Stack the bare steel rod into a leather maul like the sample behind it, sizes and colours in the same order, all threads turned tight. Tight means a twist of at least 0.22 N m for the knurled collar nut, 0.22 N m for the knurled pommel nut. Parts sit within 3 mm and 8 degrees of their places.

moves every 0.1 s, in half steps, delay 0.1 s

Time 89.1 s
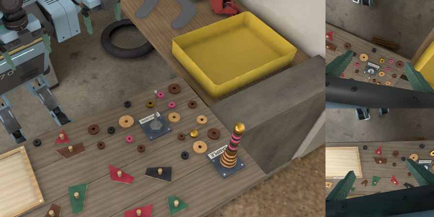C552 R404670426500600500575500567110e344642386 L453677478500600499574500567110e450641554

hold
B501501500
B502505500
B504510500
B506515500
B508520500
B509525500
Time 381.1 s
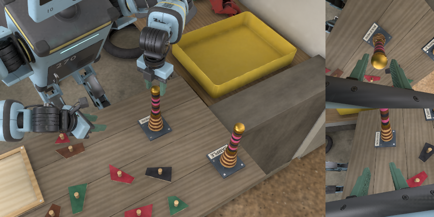C552 R453716400552571548567500426041e348678377 L500704426500600500593500463046e519660500

L498500500498390499500
L498500500500392498500
L498500500500392500500e488480503
L498500499498390500500
L498498499498390499500e485474506
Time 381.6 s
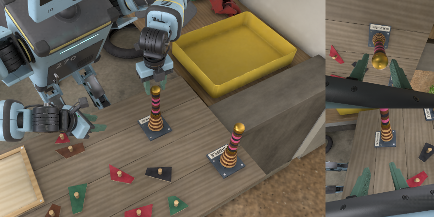C552 R453716399552571548567500426041e348678377 L499704426500600500580500560046e516655501

L498500500498392499500
L498500500500392498500
L500500500500390498500e482476502
L500500498498390499500
L500500498498392499500e480474503
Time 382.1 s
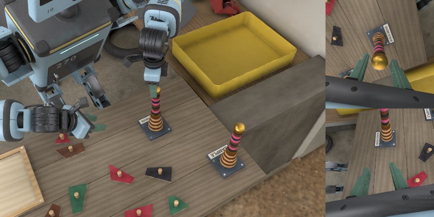C552 R453716399552571548567500426041e348678377 L499704426500600500492500600046e512648502

L500500500498394499500
L500498500498410499500e496496501
L500500498500432500500e512518497
L501502498500462500500
hold
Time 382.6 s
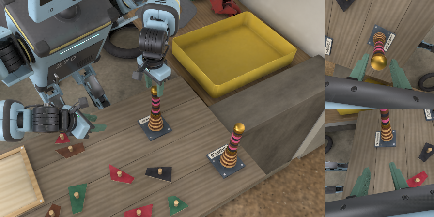C552 R453716399552571548567500426041e348678377 L499704426500600500429500570046e511648501

hold
hold
L500500500500500500477
hold
hold
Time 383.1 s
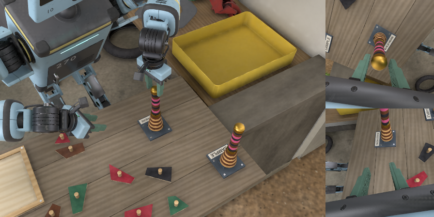C552 R453716399552571548567500426041e348678377 L499704426500600500428500570034e511648501

hold
L500502502500514500490
L499502502500538500490
L499504502502566501500e526536496
L500506500502590501500
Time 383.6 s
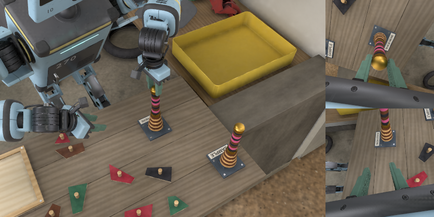C552 R453716400552571548567500426041e348678377 L498704426500600500449501586033e513651501

L500508502502606501500
L500508502502610501500
L502508501502610501500e513522495
L502508500504610501500e509520496
L502508500504610501500e509522494
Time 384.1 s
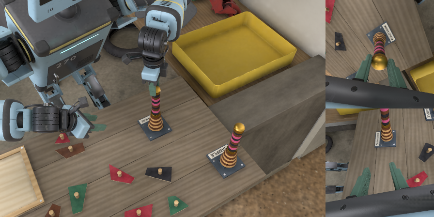C552 R453716400552571548567500426041e348678377 L499704426500600499544501590033e518658500

L502508500504608501500e507518494
L502508501502608501500e505510497
L504508499502608501500e505514497
L504508499504610501500e507522494
L504508499504610501500e506522492
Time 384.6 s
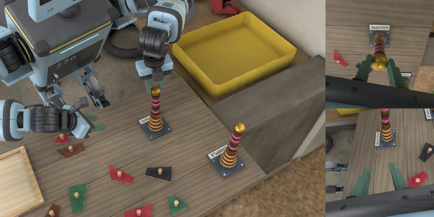C552 R453716400552571548567500426041e348678377 L499704427500600500599500512033e519662500

L501508498502610500500e507520494
L501508498502610500500e507522494
L501508498502610501500e505518495
L503508497502610501500e505518495
L501508498502612501500e504520493
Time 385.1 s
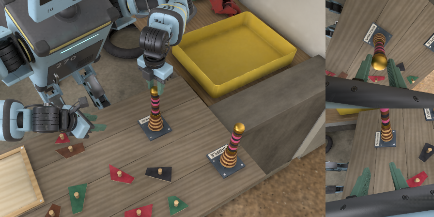C552 R453716400552571548567500426041e348678377 L500704426500600500563500422033e521666498

L501508498502612501500e502516491
L501508498502612501500e502516493
L501508498502610501500e502516491
L500508498502610500500e502516491
L500508498502610500500e500510492
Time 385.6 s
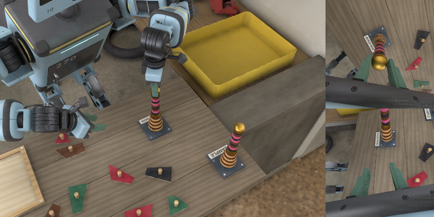C552 R453716400552571548567500426041e348678377 L500704426500600499467499406033e522670497

L500508498504610501500e499506496
L500508498504610501500e496492499
L500508498502602500500e496488499
L501508498502582500500
L502506500502556500500
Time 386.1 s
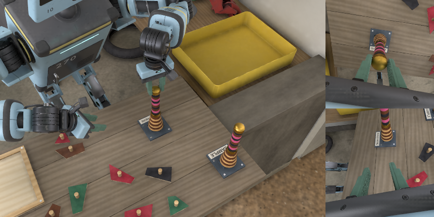C552 R453716400552571548567500426041e348678377 L500705426500600500405500470033e521669497

L502506500502528500500
hold
hold
L502506500500500500513
hold
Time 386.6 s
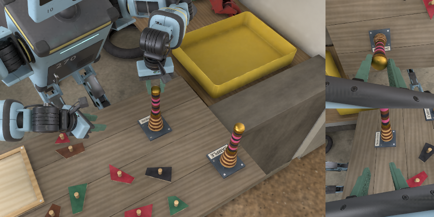C552 R453716400552571548567500426041e348678377 L500705426499600500402499482040e521670497

hold
hold
L500500500500496498500
L500496500500476498500
L500494500500452500500
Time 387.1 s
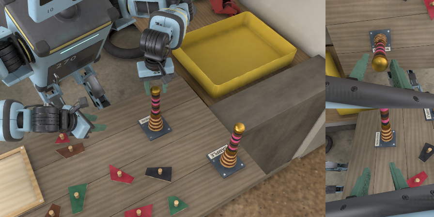C552 R453716399552571548567500426041e348678377 L500705425500600500403500475046e521670497

L500494500500424500500e495482503
L500498500500404498500
L500498502498394499500
L500502502498390499500e498484507
L500500502498390499500
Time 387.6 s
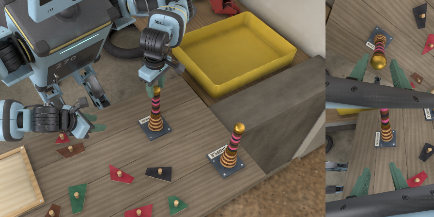C552 R453716399552571548567500426041e348678377 L500705426500600500456500410046e520666498

L499498502498392499500
L500500502498390500500e497486505
L500500502498390500500
L500500502500390498500e491476506
L499500502500392498500
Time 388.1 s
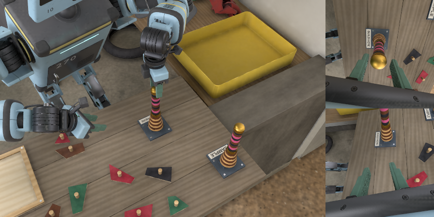C552 R453716400552571548567500426041e348678377 L500704426500600500553500415046e519662499

L498500500498390499500
L498502500498390500500e493482506
L498500500498390500500
L496498501500390498500e487476505
L496500501500392498500
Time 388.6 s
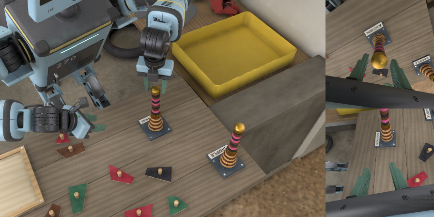C552 R453716400552571548567500426041e348678377 L499704426500600500600500501046e517656501

L498500500498392499500e487476505
L500500500498390499500
L498498500498390499500
L498500499498390499500e484476502
L500500500498392500500
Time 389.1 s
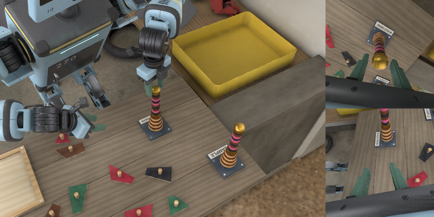C552 R453716400552571548567500426041e348678377 L499704426500600500552500585046e513650502

L500500498498392500500e480474501
L500502498500390498500
L500498498500392498500e487488499
L500498500498396499500
L500500500498410499500e504504501
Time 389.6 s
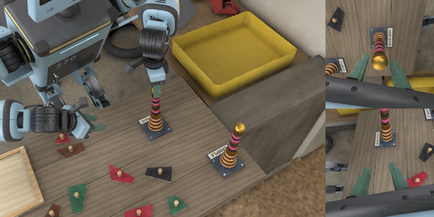C552 R453716399552571548567500426041e348678377 L499704426500600500457500590046e509646502

L498500500498430499500e516518498
L500502500500458500500
L502500500500484500500
hold
L500500500500500500500
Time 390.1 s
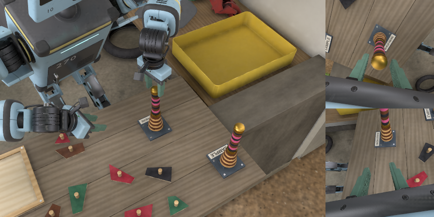C552 R453716399552571548567500426041e348678377 L499704426500600500429500570046e511648502

L500500500500500500477
hold
hold
hold
L500500500500502500490
L498502500500520500490
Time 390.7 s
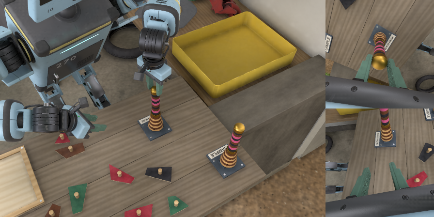C552 R453716399552571548567500426041e348678377 L499704426500600500429500570033e511648502

L498504500500544502500e518524498
L498506500502574501500e528540495
L500508500502596501500
L500510502502608501500
L500510502503610503500e514524497
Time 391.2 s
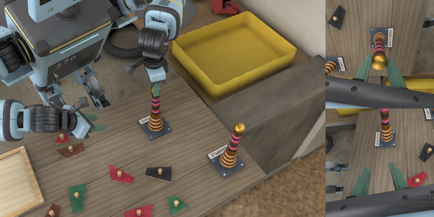C552 R453716400552571548567500426041e348678377 L499704426501600500490500600033e516655501

L500508500503612503500
L502508500502610501500
L502508500502608501500
L502508500502608501500e506512499
L502508500502608501500e504508499
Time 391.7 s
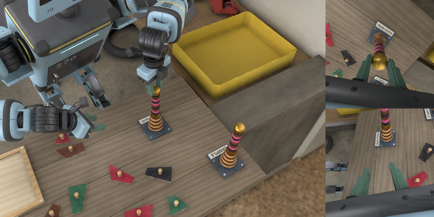C552 R453716400552571548567500426041e348678377 L499704427500600500579500562033e519660500

L502508500502608501500e505514497
L504508499502610501500e507518494
L504508499502610501500e509524494
L503508497502612501500e507522494
L503508497502612501500e505518495
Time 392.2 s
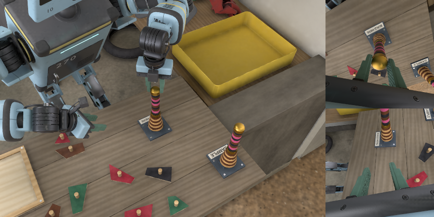C552 R453716400552571548567500426041e348678377 L500704427500600500594500466033e520664499

L501508498502610501500e505518495
L501510498502610501500e505520495
L501508498502610501500e505520495
L501508496502610501500e505522495
L501508496502612501500e503518495
